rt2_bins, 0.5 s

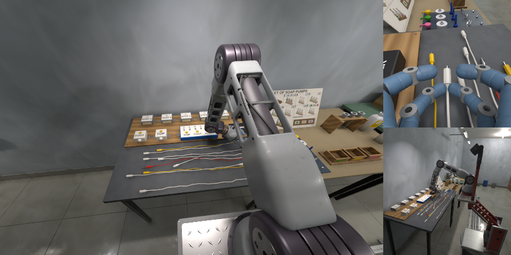R 719 -196 75, -8 -86 -50, -100 10 0, 22, tips 18 -19 131, 18 19 130, -18 8 145, -18 -9 146. Base. Head -6 45. Camera 231 182 692, 71 -7 -70, -10 -100 0

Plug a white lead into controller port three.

0 141 137 136 151 101 134 210 128 128 128 128 128 128 128 128 128 128 128 128 128 128 128 128 128
